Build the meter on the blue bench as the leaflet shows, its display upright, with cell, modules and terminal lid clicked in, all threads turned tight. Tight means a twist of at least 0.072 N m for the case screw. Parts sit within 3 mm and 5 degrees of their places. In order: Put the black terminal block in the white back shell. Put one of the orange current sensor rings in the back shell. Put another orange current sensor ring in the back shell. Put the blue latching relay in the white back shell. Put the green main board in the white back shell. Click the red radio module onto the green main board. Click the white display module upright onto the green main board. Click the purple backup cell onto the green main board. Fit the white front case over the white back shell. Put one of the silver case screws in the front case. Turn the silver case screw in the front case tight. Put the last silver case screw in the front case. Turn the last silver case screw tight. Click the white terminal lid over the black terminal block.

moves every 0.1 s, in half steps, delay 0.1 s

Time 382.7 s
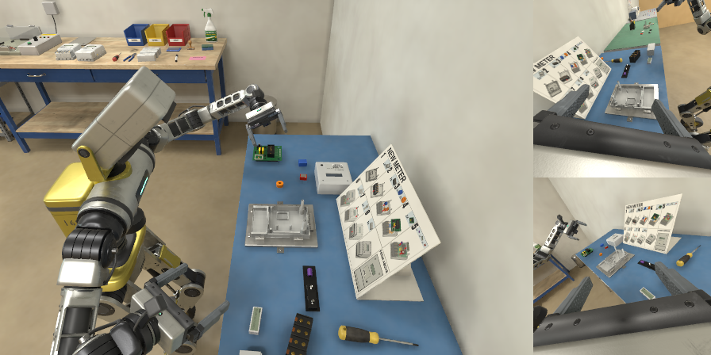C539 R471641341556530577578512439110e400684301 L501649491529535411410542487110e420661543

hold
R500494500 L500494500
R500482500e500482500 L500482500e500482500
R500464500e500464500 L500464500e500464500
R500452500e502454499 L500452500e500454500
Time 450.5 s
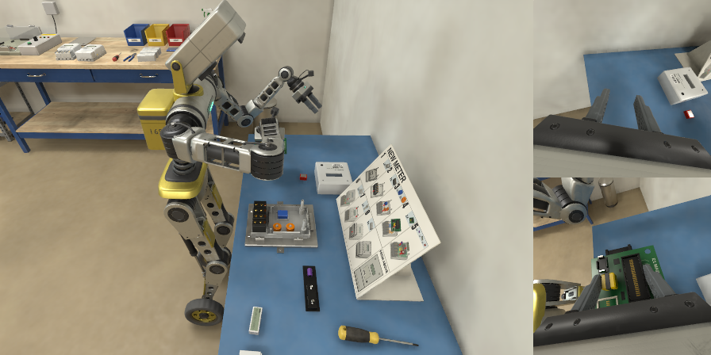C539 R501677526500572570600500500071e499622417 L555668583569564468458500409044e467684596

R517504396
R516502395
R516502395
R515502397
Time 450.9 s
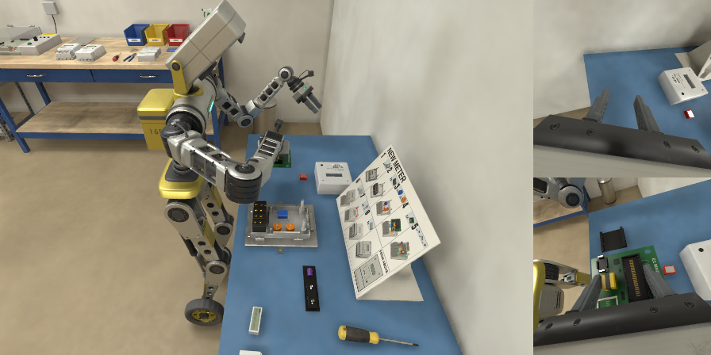C539 R504677504500572570600500500071e484624397 L555669583569564468458500409044e467685596

R517504396
R517504396
R517502396
R517502396500498500500
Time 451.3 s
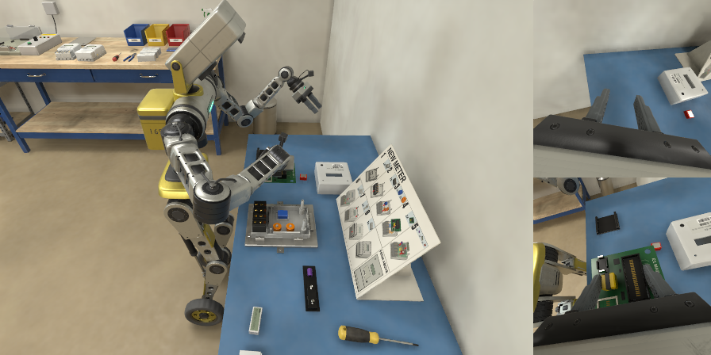C539 R507677482500572570600500500071e466627385 L555668583569564468458500409044e467685596

R516502395
R518502394
R517502396
R517502396
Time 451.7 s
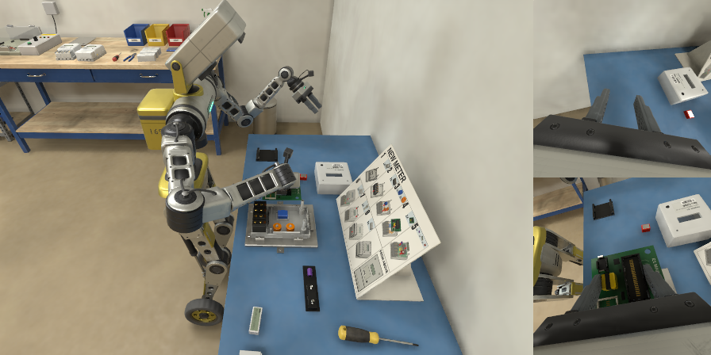C539 R511677459500571570600500501071e452628380 L555668583569564468458500409044e467685596

R517504396
R517504396
R517510401
R514518407
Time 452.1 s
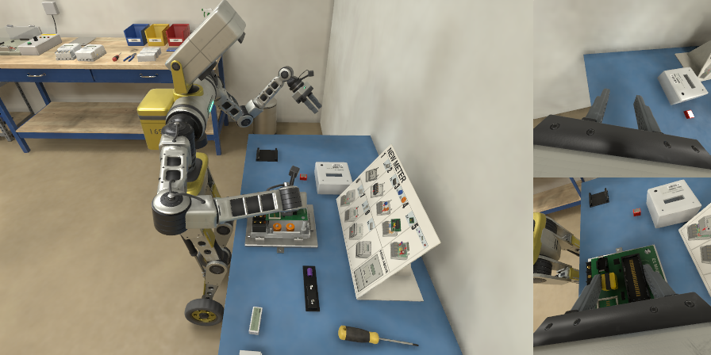C539 R515677437500571570600500501071e446628379 L555668583569564468458500409044e467685596

R511526433
R506530459
R504524484
R501512495
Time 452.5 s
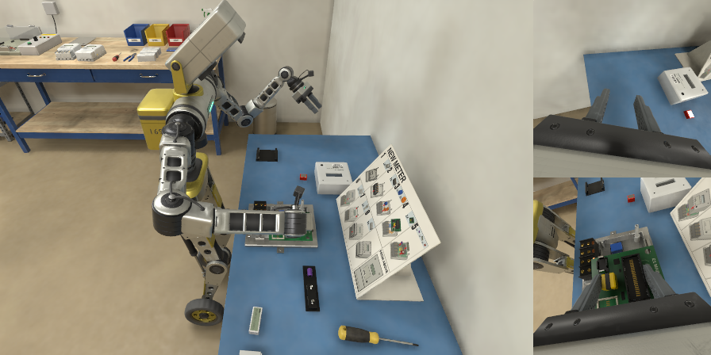C539 R517682422499571570600500501071e447629379 L555668583569564468458500409044e467685596

R500504500
hold
hold
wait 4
R499500529
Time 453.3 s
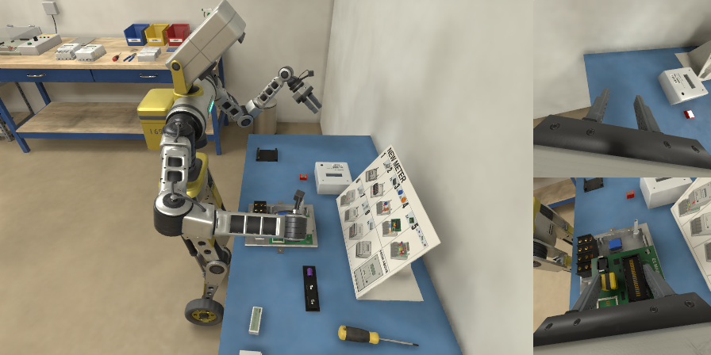C539 R517684422499572570600500501071e447629379 L555668583569564468458500409044e467685596

R499502557
R499502580
R499500587
R498504585
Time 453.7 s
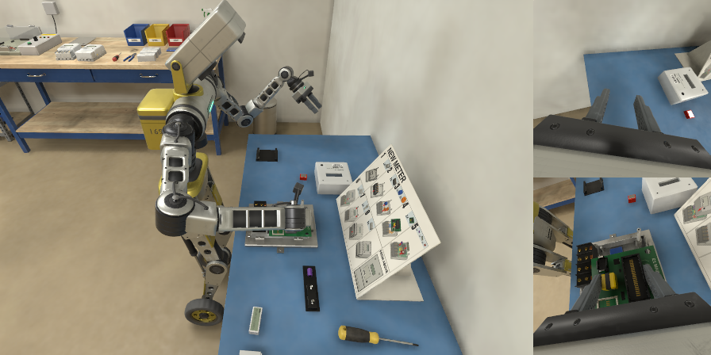C539 R517684432499572570600500501071e448630379 L555668583569564468458500409044e467685596

R498508574
R498514543
R500520516
R499522503
